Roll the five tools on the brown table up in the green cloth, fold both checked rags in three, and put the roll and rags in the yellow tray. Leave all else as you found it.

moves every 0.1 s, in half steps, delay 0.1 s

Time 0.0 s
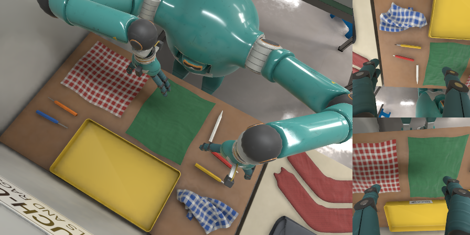C571 R488672340501600500587499451126t500425646i512574647m488574647e424627379 L546659272500600501413500548126t500575645i512426647m488426647e614622296

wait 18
Rt500501500i500499500m500499500 Lt500499500i500501500m500501500
R494502500500498500500t500509500i500491500m500491500 L500502500500498500500t500491500i500509500m500509500
R487504498500494500500t500512500i500488500m500488500 L500506500500494500500t500488500i500512500m500512500
R476506498500488500500t500511500i500489500m500489500 L499512499500488500500t500489500i500511500m500511500
R466508497500484500500t500508499i500490499m500490499 L500516497500484500500t500492500i500511500m500511500
R458512497500480500500t500507500i500489500m500489500 L500520497500480500500t500493500i500511500m500511500
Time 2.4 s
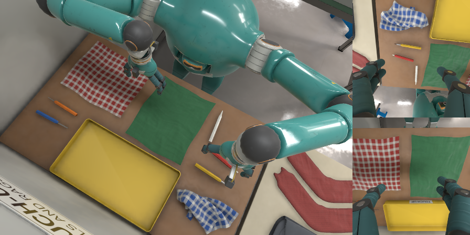C571 R484673340501600500590499457107t500437646i512561647m488561647e423628380 L546661272500600501410500543107t500563646i512438647m488438647e614622296

R452514494500478500500t500506500i500489500m500489500 L500524497500478500500t500494500i500511500m500511500
R449514494500476500500t500506500i500488500m500488500 L500526497500478500500t500494500i500511500m500511500
R449514494500476500500t500507500i500489497m500489497 L500526497500478500500t500494500i500511497m500511497
R451514495501476501500t500508499i500489492m500489492 L500524497500478500500t500493500i500511493m500511493
R449514497501476501500t500508500i500488486m500488486 L500524497500476500500t500492499i500512487m500512487
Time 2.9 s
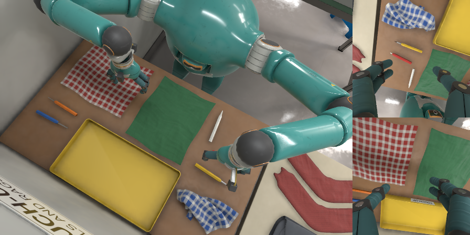C571 R471676338501600500597499477080t500447646i512544645m488544645e416635386 L546668271500600501403500524081t500554646i512456646m488456646e615624296

R449512494499476501500t500509497i500488486m500488486e484512530 L500524497500476500500t500491497i500512486m500512486
R451512495500476500500t500509494i500489491m500489491 L499524499500478500500t500491494i500511490m500511490
R451514495500476500500t500509490i500489496m500489496 L499524499500476500500t500491491i500511495m500511495
R449514494500476500500t500511487i500494499m500494499 L500524497500476500500t500489488i500510499m500510499e502514493
R449512494500476500500t500511490i500495500m500495500 L500524497500476500500t500489489i500505500m500505500
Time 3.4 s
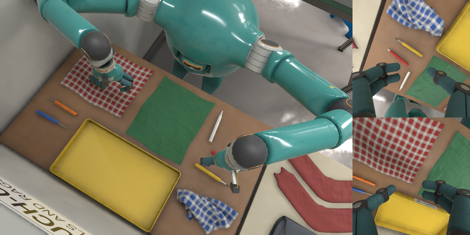C571 R457680337501600500600499500048t500461638i512526631m488526631e412639393 L546674271500600501400500501049t500539639i512474631m488473631e616626295

R451514495500476500500t500509494i500496500m500496500 L500526497499476501500t500491493i500504500m500504500
R449514497499476501500t500507498 L500526497499478501500t500493497
R446514497499478501500t500505499 L500524497500478500500t500494499
R441514499500478500500t500505500 L493520501500478500500t500495500
R436514503500478500500t500505500 L490520504499476499500t500496500
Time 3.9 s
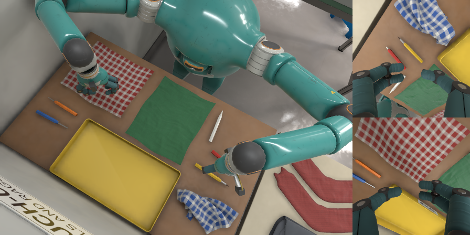C571 R445684334500600500598500522030t500474630i512521631m488521631e410643398 L548681269499600501402500479030t500526629i512479630m488479630e617629294

R490502507499500499500t500506498i500497499m500497499 L491488508499506499500t500495499i500502499m500502499 B500500500
Rt500507497i500495498m500495498 Lt500493497i500504498m500504498
Rt500507497i500495498m500495498 Lt500494497i500505498m500505498
Ri500496498m500496498 Lt500495498
Ri500498499m500498499
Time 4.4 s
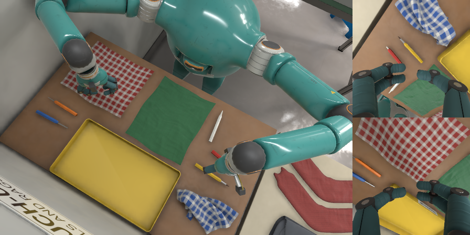C571 R446684334500600500598500522017t500483627i512517629m488517629e410643398 L548681269499600501402499480018t500518627i512483629m488483629e617629294

R496502504499500499500 Lt500498500
R501502499
R504502496
R504504496
hold
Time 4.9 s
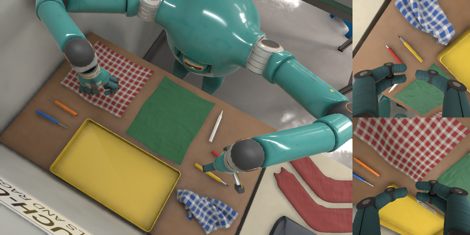C571 R447683334500600499598500522014t500485626i512516628m488516628e410643397 L547681270500600500402500480015t500516627i512484629m488484629e617629294

R497502500 L494498500500502500500 B500500500
R499500501500502500500 L496498501
R499500501t500496503i500503502m500503502 Lt500504503i500498502m500498502
Rt500493503i500505502m500505502 Lt500506503i500495502m500495502
Ri500505502m500505502
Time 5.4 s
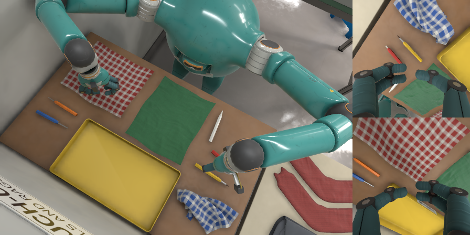C571 R447683333500600500598500521017t500483628i512517629m488517629e410643397 L547680270499600500402499481017t500517628i512483629m488483629e617629294

hold
hold
B499503500
B498510500
B497519500
B496526500
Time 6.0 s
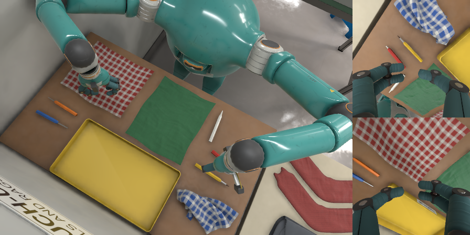C571 R448684333501600499598499521026t500478629i512521630m488521630e412643396 L548680270500600500402500481025t500522630i512479630m488479630e619629293

B495530500
B494531500
B495529500
B496524500
B497517500
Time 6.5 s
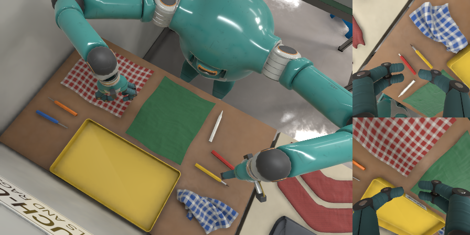C571 R463683328500600500598500521026t500478629i512521630m488521630e426643391 L563680264500600500402500481025t500522630i512479630m488479630e633629288

B498508500
hold
hold
hold
hold
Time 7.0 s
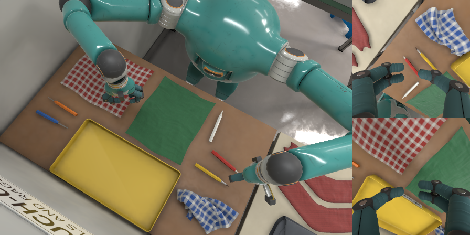C571 R467683327500600499598500521026t500478629i512521630m488521630e431643390 L567680263500600500402500481025t500522630i512479630m488479630e638629287

hold
hold
hold
R497500500500504500500t500498500i500503500m500503500 L500502500500498500500t500503500i500497500m500497500
R492502500500508500500 L497504500
R483504500500516500500t500498500 L493506501500494500500
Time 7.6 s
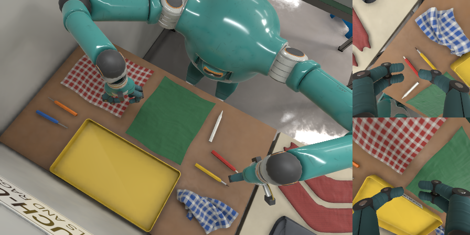C571 R467683326500600499598500520027t500478629i512521630m488521630e431643390 L567681263500600500402500480026t500522630i512479630m488479630e638629287

R476506501500524500500 L491510503500492500500i500499500m500499500
R469508502500532500500 L491512503500490500500
R466508502500536500500 L490514501500488500500
R465508501500536500500 L487514501500486500500
R465508501500536500500 L489514503500486500500
